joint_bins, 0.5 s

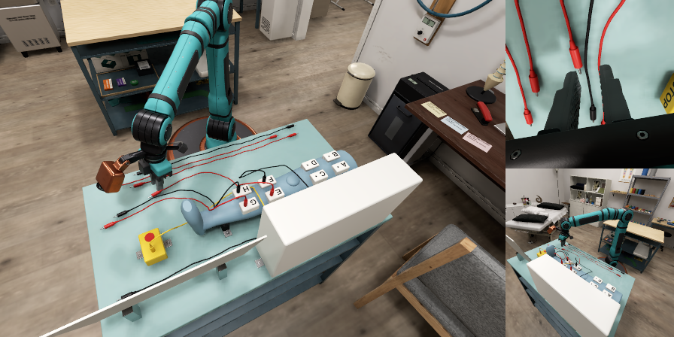R joints 57 -2 106 -6 67 35, 369 -517 925, 0 -18 -98, 100 -1 1, 21. Base. Camera 899 -668 1651, -40 47 -79, 69 72 7

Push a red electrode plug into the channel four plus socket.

131 130 127 128 129 129 48 128 128 128
